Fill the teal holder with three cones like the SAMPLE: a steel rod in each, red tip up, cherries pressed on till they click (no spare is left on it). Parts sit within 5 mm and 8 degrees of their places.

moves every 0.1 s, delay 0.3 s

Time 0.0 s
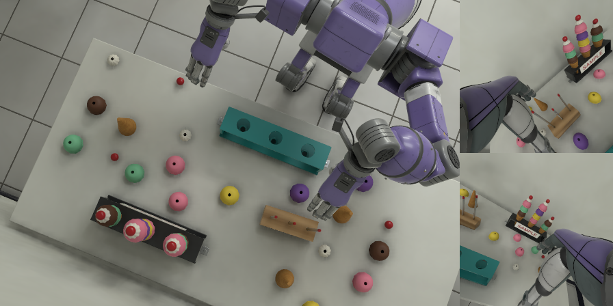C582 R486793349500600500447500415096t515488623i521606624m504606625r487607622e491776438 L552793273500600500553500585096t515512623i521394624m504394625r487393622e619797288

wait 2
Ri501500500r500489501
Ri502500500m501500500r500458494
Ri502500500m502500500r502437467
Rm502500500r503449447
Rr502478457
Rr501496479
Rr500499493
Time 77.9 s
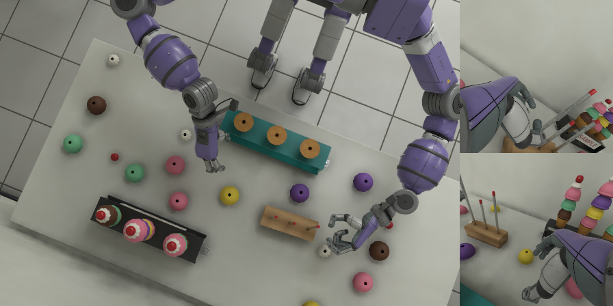C582 R489846300537592490472501404066t515506624i524587626m507587626r490540566e435801391 L561844246404524512512500599013t517473606i518433608m506457574r490460566e639823332

R452519498497504492500e497498512
R458517498497504493500
R466512497497503495500
R479509499
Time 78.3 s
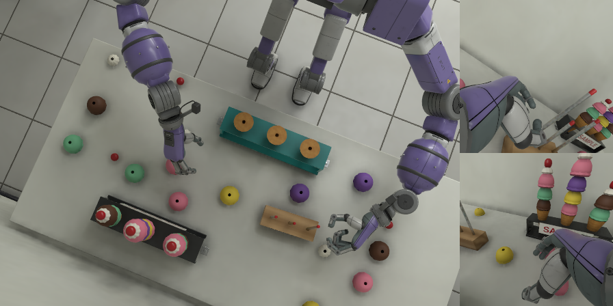C582 R469854299547587484467501406066t515506624i524587626m507587626r490540566e432801401 L561844246404524512512500599013t517473606i518433608m506457574r490460566e639823332

R492503500
R499501500500500500500
hold
hold
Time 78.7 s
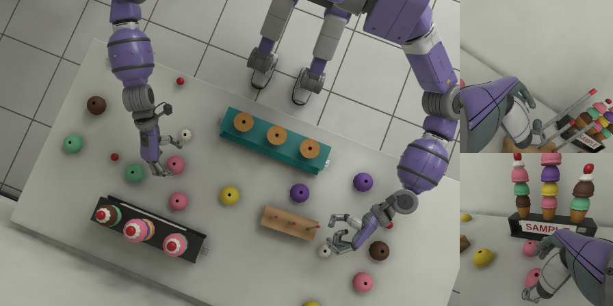C582 R455859298553582479463500407066t515506624i524587626m507587626r490540566e432802403 L561844246404524512512500599013t517473606i518433608m506457574r490460566e639823332

L491500502
L482500504500500499500
L478500505
L480500503
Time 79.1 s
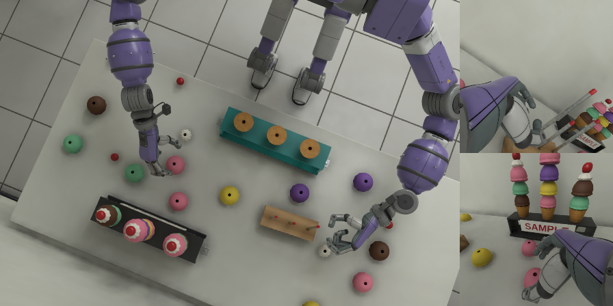C582 R454860298553582479463500407066t515506624i524587626m507587626r490540566e432802403 L561844246404524512512500599013t517473606i518433608m506457574r490460566e639823332

L483500503
L486500502
L492500501e499498497
Le501498498
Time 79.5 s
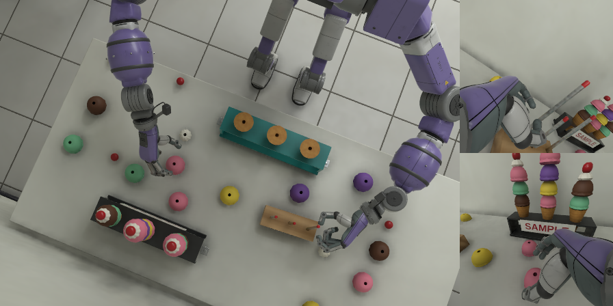C582 R454860298553582479463500407066t515506624i524587626m507587626r490540566e432802403 L553844248404524512512500599013t517473606i518433608m506457574r490460566e637824331

L500500500
Lt501498500i500503500
Lt501495500i500505500
hold
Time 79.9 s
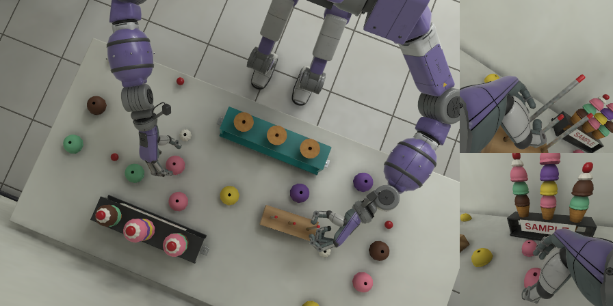C582 R454860298553582479463500407066t515506624i524587626m507587626r490540566e432802403 L549844248404524512512500599013t517473606i518433608m506457574r490460566e636824330

R500500500 Li501505500
Lt500498500i501505500
Li501505500
Lt500498500i500505500
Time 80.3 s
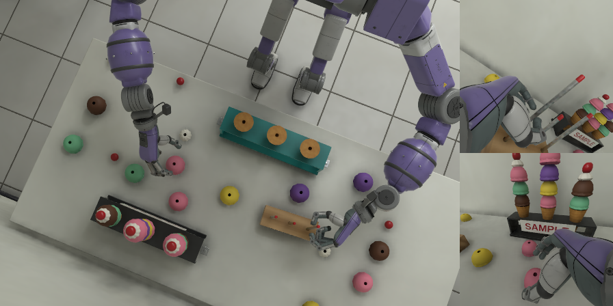C582 R454860298553582479463500407066t515506624i524587626m507587626r490540566e432802403 L549844248404524512512500599008t518469606i518437608m506457574r490460566e636824330

Lt500497500i500505500
Lt500496500i500505500
Li501505500
Lt500500499i500501499
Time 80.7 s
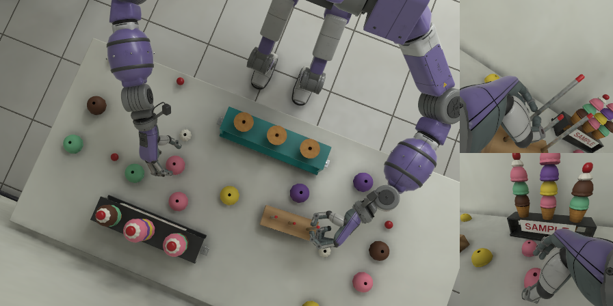C582 R454860298553582479463500407066t515506624i524587626m507587626r490540566e432802403 L549844248404524512512500599002t518467606i519443608m506457574r490460566e636824330

Lt500498498i501503497m500500497r500500497
Lt501497498
Lt501495498i501504498m500500497r500500497
Lm500500497r500500497
